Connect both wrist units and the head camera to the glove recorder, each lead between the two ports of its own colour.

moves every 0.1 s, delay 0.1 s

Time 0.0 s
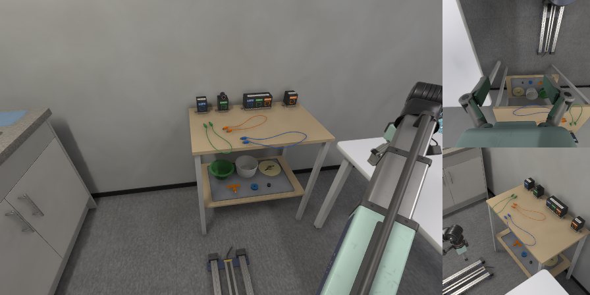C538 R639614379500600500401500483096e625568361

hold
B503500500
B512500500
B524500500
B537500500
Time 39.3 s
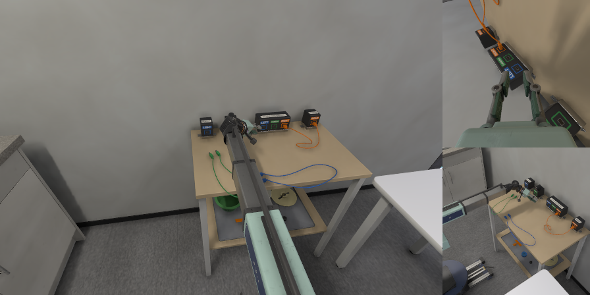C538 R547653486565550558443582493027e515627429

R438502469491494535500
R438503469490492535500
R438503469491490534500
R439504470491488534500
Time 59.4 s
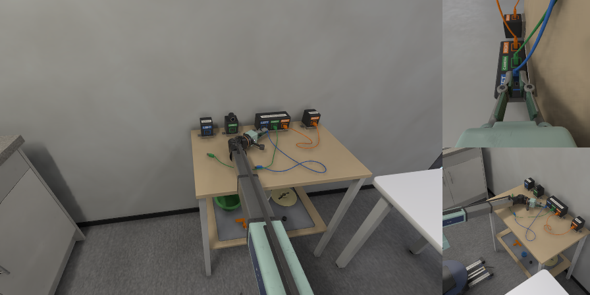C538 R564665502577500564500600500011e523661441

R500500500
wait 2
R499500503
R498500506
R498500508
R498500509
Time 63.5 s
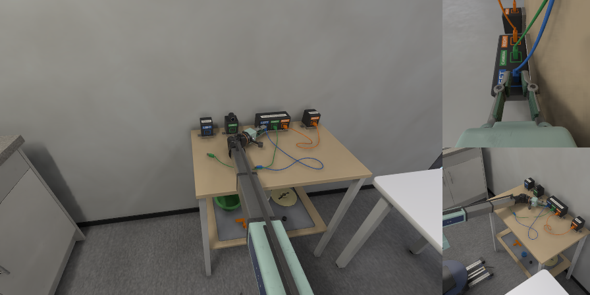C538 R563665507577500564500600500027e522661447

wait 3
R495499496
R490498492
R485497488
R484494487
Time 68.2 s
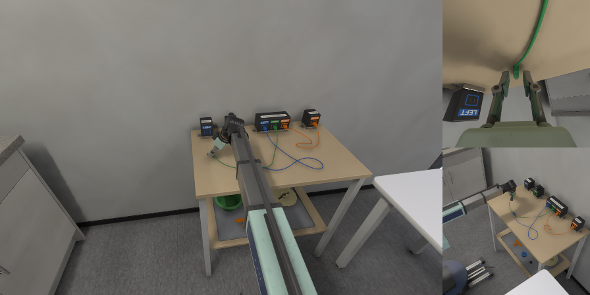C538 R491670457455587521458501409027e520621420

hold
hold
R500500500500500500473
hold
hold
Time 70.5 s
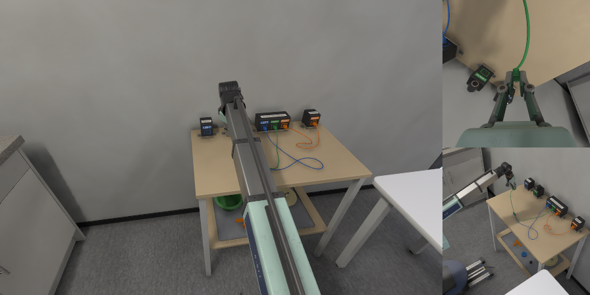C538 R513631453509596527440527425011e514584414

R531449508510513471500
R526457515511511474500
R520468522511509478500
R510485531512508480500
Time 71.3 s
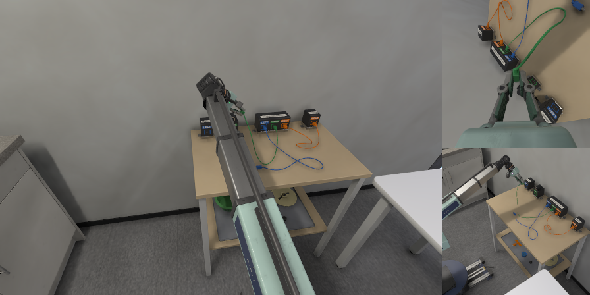C538 R524615468563566542453575453011e497581420

R487545536522501475500
R487548533524499476500
R489551530524496477500
R490555528523495478500
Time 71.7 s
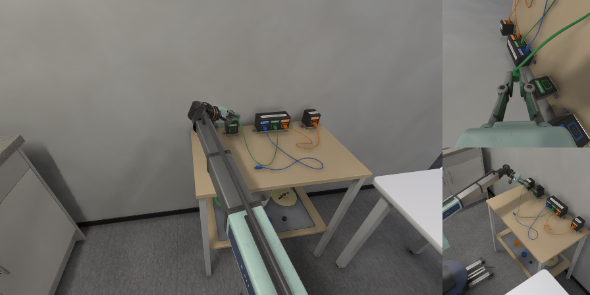C538 R520630480578533554476594476011e485609425

R492558527521494481500
R494560525515494486500
R496558522510496491500
R499551517
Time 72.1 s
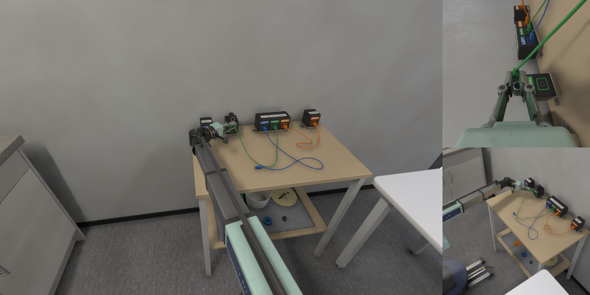C538 R517649488578504563497600497011e481641429

R501543513502499498500
R502532508
R502522505
R501513502
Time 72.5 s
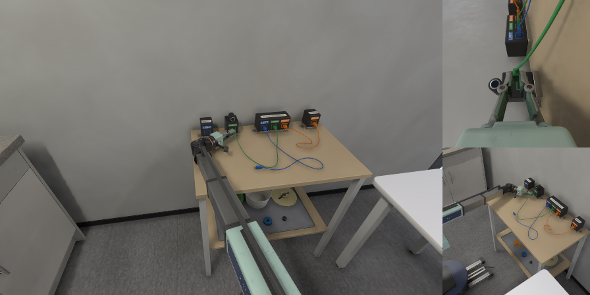C538 R517663493577500564500600500011e481658433

R500506501
hold
hold
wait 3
R499500503
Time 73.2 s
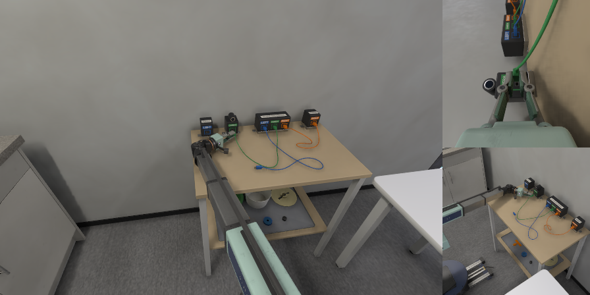C538 R517665493577500564500600500011e481661434

R499500506500499500500
R498500508
R498500509
R498500509
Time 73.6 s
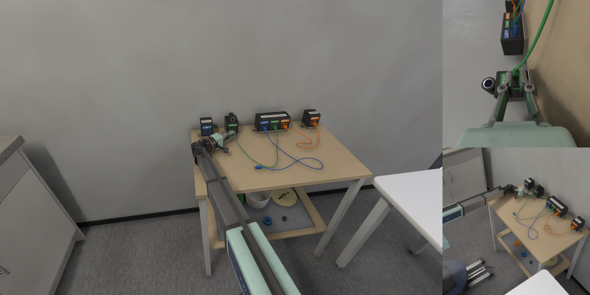C538 R517665495576500564500600500011e481661435

R499500508
R499500508
R499500508500499500500
R499500510
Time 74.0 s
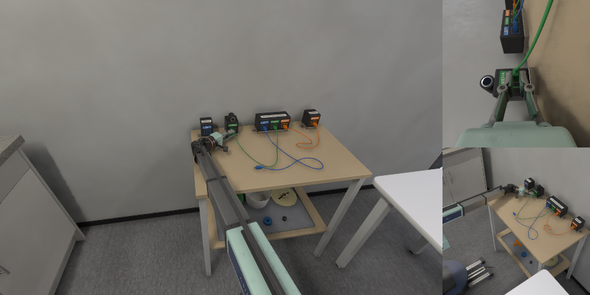C538 R516665497576500564500600500011e481661437

R499500511500498500500
R499500511
R499500513
R499500511500498500500
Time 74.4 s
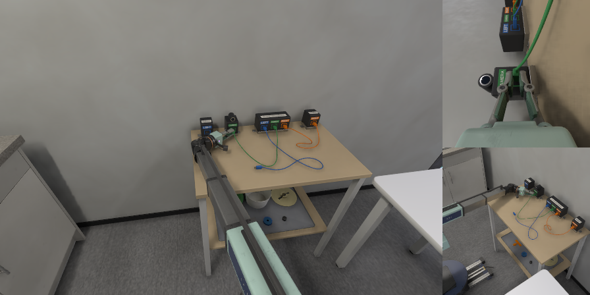C538 R516665500576500565500600500011e481661439

hold
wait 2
R500500510500495500500
R500500511500494500500
R499500512500497500500
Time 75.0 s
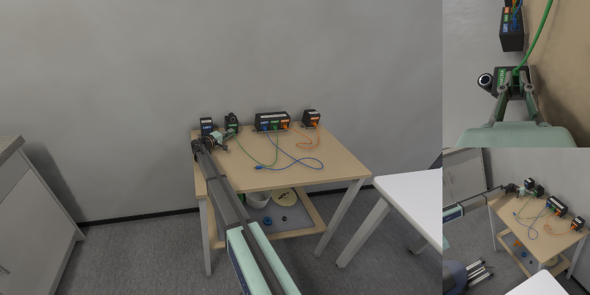C538 R516665500576501565500600500011e480661440

R498500512500502500500
R498500512500501499500
R499500511501497499500
hold
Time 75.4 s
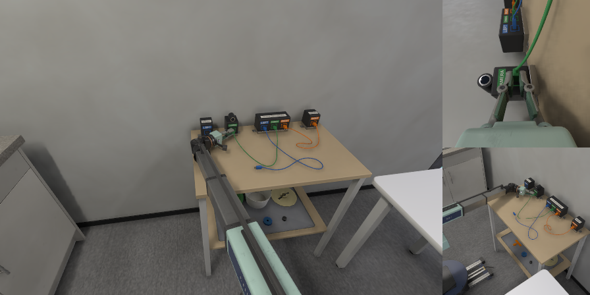C538 R516665500578501563499600500011e479661442

hold
hold
R500500506500497500500
R500500502500498500500
R500500500500499500500
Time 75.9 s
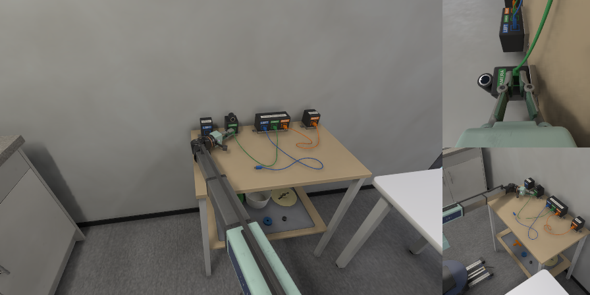C538 R516665500577500564500600500011e480661441

R501500499
hold
hold
hold
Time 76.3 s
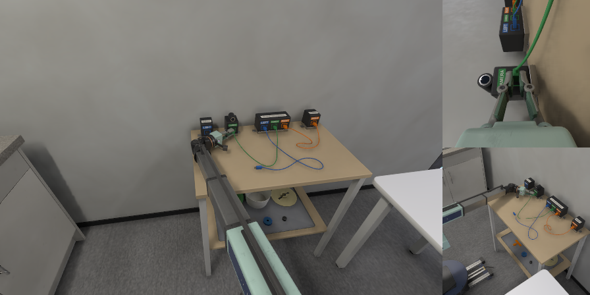C538 R516665500577500564500600500011e480661440

hold
R500500499500500500516
hold
hold
hold
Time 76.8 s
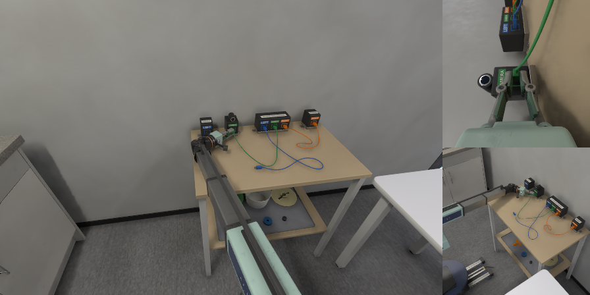C538 R516665499576500565500600500022e480661439

hold
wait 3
R495499496
R490498492
R484496487
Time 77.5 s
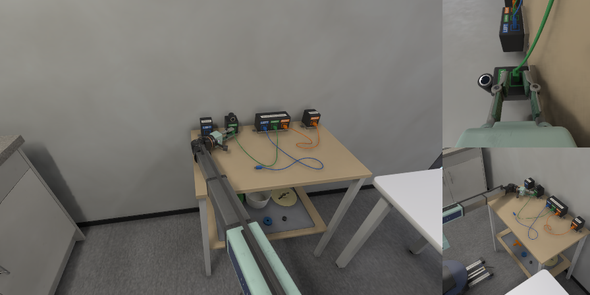C538 R516665499576500565500600500027e480661439

R481492484
R482481484
R484470486499501500500
R491463488496503501500
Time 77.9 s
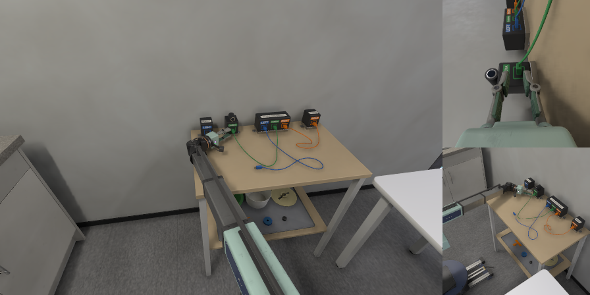C538 R510663494576500565500600500027e475658435

R499463489492506503500
R512472482484510507500
R521483474476514511500
R527493466470515515500
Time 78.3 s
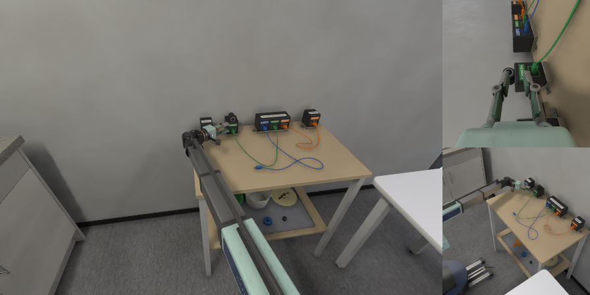C538 R509651490580508560496600492027e473644433

R529498464466513519500
R528500464465510522500
R527502464465507524500
R527503464466503526500
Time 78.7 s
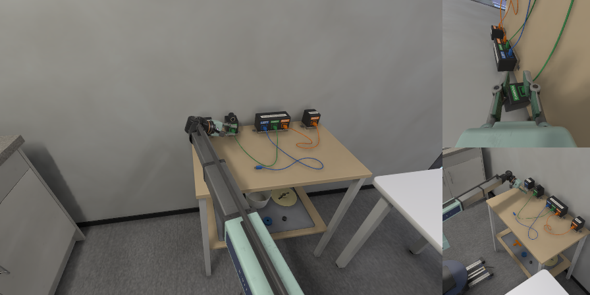C538 R518649479583541538475588460027e480626434

R526504465467499528500
R526503465470494530500
R525504465473491531500
R525504465476488533500
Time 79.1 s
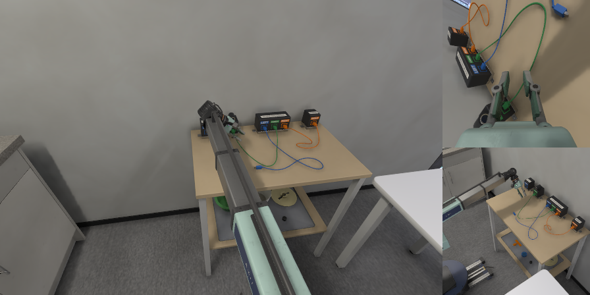C538 R527650467565574515453555431027e497610435

R525505466479485534500
R524505467483482535500
R523506468486480536500
R523506469490478536500
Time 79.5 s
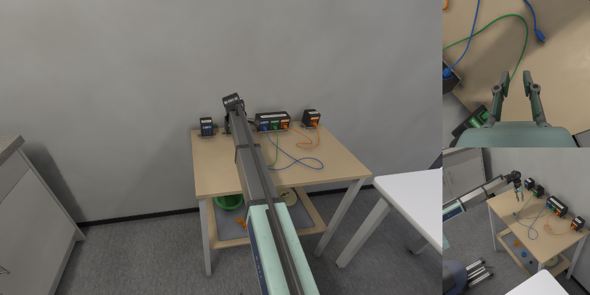C538 R536652456532595500452517414027e521602431

R523507469494477536500
R522507470499476536500
R521508471502476535500
R519509474505478532500
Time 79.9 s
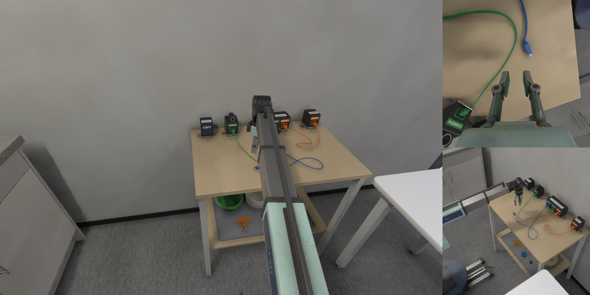C538 R544654446492600494474492404027e548601424

R516510478507480528500
R512510484507484522500
R508510489507487517500
R505509494505491512500
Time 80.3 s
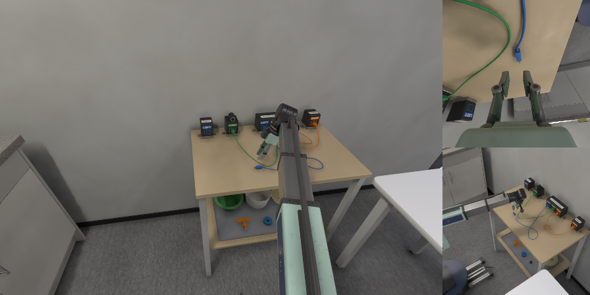C538 R549657438460592494500494400027e568608417

R502507496504494508500
hold
hold
hold
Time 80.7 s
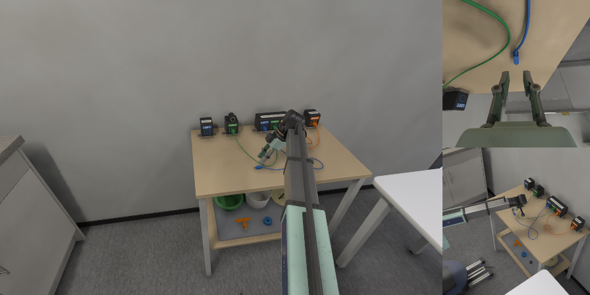C538 R551660436451587495510500400027e574613415

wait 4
R500504500500499500500
R500509500
R500517500
R500523500500499500500
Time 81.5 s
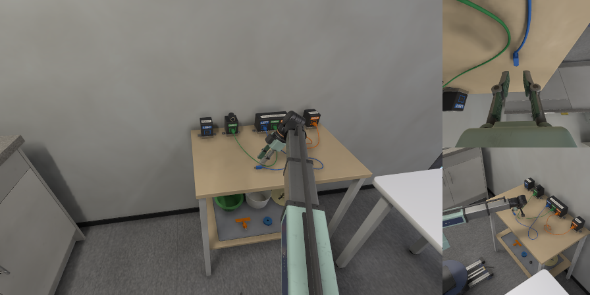C538 R551662436451587495510500401027e574614415

R500524500
R500521500500499500500
R500516500
R500510500
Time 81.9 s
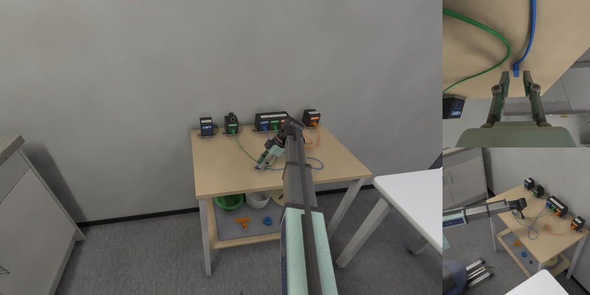C538 R551669436450587494511500401027e574620415

R500506500
hold
hold
R500500500500500500473
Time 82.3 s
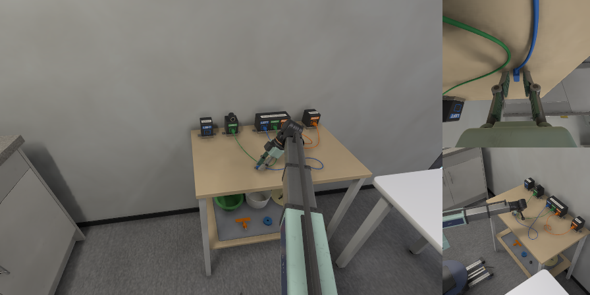C538 R551671436451587494512500401027e574623415

hold
hold
hold
hold
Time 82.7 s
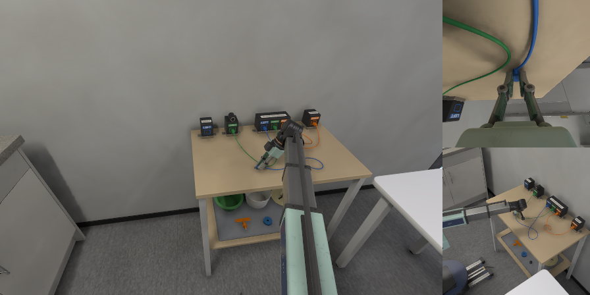C538 R551671436451587494512500401011e574623415

hold
R500495500
R499489501
R495480503
R489474506499501499500
R480470512496504493500
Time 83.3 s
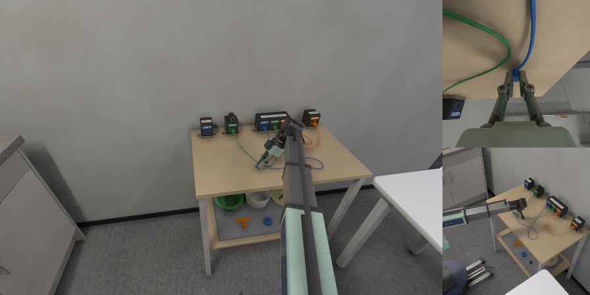C538 R550668436451587494512500401011e574620415

R471470517493508487500
R466474520491512479500
R465480521490515473500
R466486521492518470500
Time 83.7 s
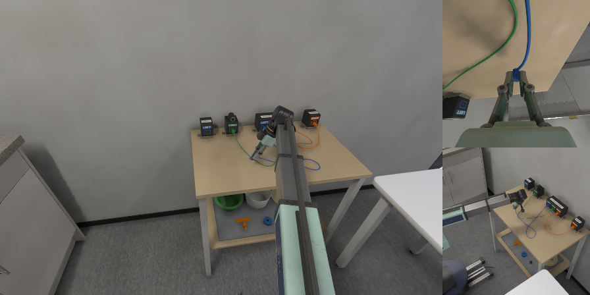C538 R542659441461592492504493400011e562609421

R466490521494519468500
R466493522497519467500
R466494523500518467500
R466496523504517467500
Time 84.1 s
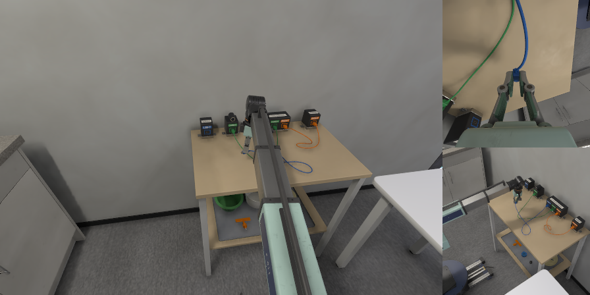C538 R531655448493599489480488403011e536602429

R466497523508517467500
R465499524512516467500
R465500525515514468500
R465501525518512469500
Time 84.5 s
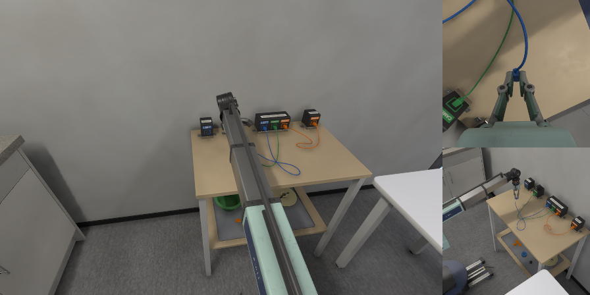C538 R520654456529596494459506409011e508603435

R465502525520511470500
R465503526523509471500
R465503526525507473500
R465505526528504475500
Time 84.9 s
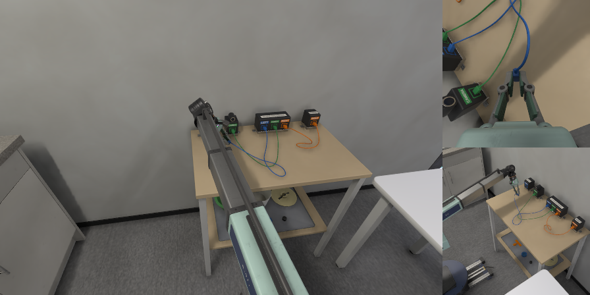C538 R508654464560580507456541420011e482611436

R466505526530501476500
R467508527531499478500
R467508527532496480500
R468510527533494482500
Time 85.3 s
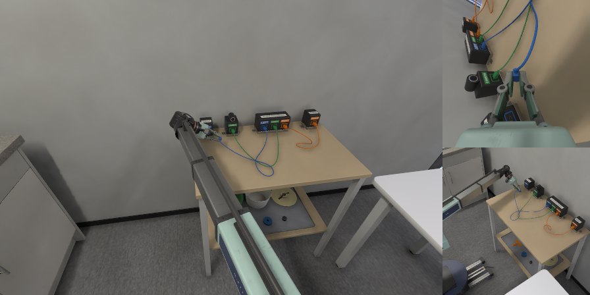C538 R497656472579554527469575441011e462625434

R469512527533491484500
R473513525531490487500
R477514523528489489500
R483513519523489492500
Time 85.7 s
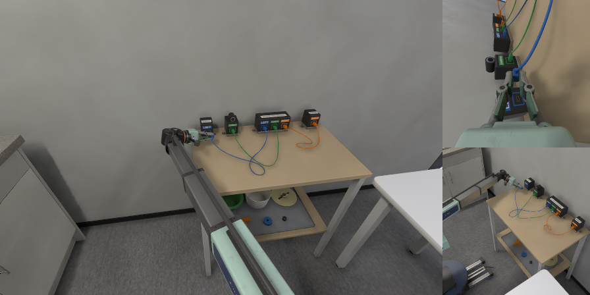C538 R486660481584524549489595472011e450644431

R488513516519490494500
R493510512513493496500
R496508508509495497500
hold
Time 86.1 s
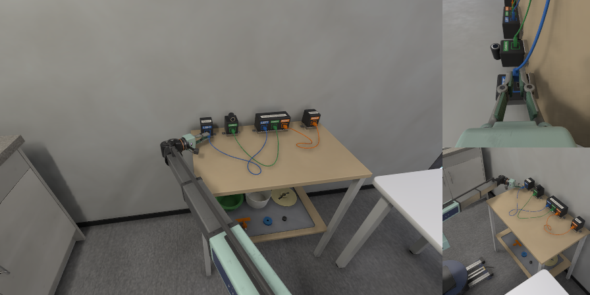C538 R481664487579504562498600495011e448658430

R500502502
hold
hold
hold
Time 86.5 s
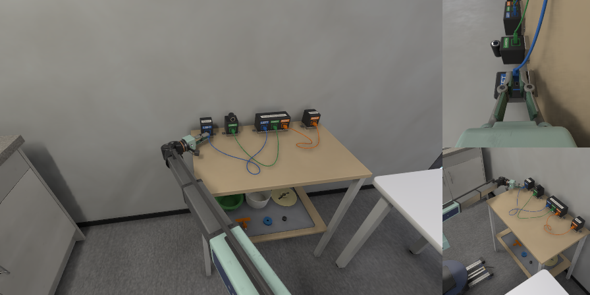C538 R481665488577501563500600499011e448660430

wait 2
R499500502501500500500
R498501505
R498501507
R498501508501500500500
R499500508
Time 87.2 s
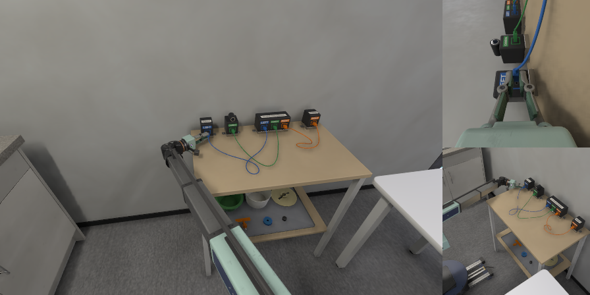C538 R480665490577500563500600500011e448661432

R499500508
R499500509500499500500
R498500510
R498500513500498500500
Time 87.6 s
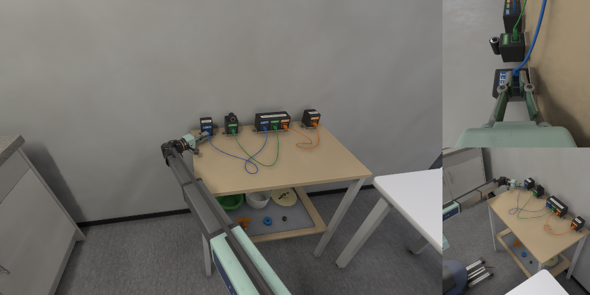C538 R480665492577500563500600500011e447661434

R499500514500498500500
hold
hold
hold
